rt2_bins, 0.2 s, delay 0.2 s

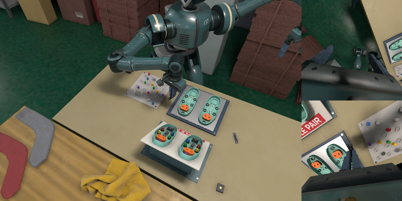R 414 -235 97, -1 -1 -100, -88 -48 1, 5. L 471 342 271, -1 -1 -100, 0 -100 1, 110. Base. Camera 1048 -539 897, -61 18 -77, 29 96 -1

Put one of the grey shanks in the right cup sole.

0 129 154 113 128 128 144 255 128 128 128 128 128 128 0 128 128 128
